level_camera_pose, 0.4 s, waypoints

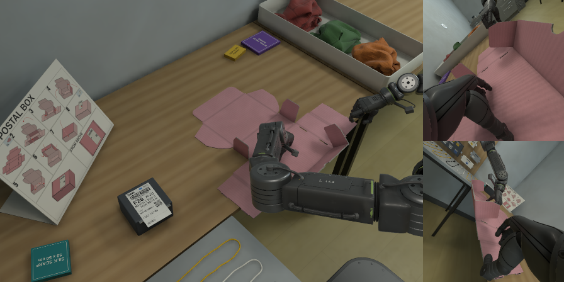R 513 1035 1023, -32 95 -8, -92 -33 -22, 26, tips 13 13 91, 13 66 91, 5 37 62, -8 34 56, -17 33 50. L 249 1065 911, 0 100 1, -55 1 -84, 61, tips 12 12 103, 13 -87 104, 5 -36 62, -8 -33 56, -18 -33 50. Base. Camera 1076, 1 74 67, 100 -1 0
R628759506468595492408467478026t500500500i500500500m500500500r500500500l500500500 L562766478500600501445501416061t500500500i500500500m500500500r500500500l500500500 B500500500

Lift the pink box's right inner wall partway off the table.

R625771511462592491410461479026l500500501 L562768477500600500445500417046t497492502i501511503l501500500
